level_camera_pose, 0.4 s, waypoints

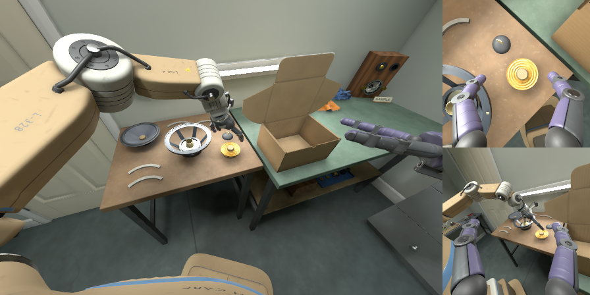R 240 169 216, -80 7 59, 58 36 74, 126, tips 0 -74 146, 0 74 147. L 25 413 484, 20 90 38, 89 0 -46, 112, tips 0 65 146, 0 -63 147. Base. Head 12 45. Camera 523, 0 71 70, 100 0 0
R560542304420507559558536574126t500500500i500500500 L506603371520590538589500454112t500500500i500500500 B500500500 E500500

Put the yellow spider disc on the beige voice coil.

R560542304420507559558535574126 L510614371521590538587500451112t500499500
